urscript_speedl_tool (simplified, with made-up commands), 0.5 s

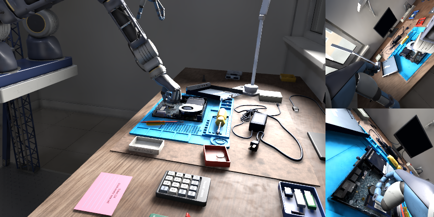R 40 338 963, 0 100 0, 87 0 -49, 0, tips 14 33 89, 18 43 91, 6 37 56, -8 35 49. L -54 35 1205, 0 100 0, -96 0 28, 81, tips 13 10 103, 18 -89 104, 3 -89 105, -11 -90 102. Camera 362, 1 35 94, 100 -2 0

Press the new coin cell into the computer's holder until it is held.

right: speedl(in_tool([0.003, 0.001, 0.024, 0.00, 0.00, 0.00]), a=5)
right: rq_move(255)
right: set_thumb([0.000, -0.005, 0.004])
right: set_index([-0.002, 0.005, 0.004])
right: set_middle([0.000, 0.000, -0.006])
right: set_ring([0.000, 0.004, -0.006])
left: speedl(in_tool([0.000, 0.000, 0.000, 0.00, 0.00, 0.00]), a=5)
left: rq_move(0)
left: set_thumb([0.000, 0.000, 0.000])
left: set_index([0.000, 0.000, 0.000])
left: set_middle([0.000, 0.000, 0.000])
left: set_ring([0.000, 0.000, 0.000])
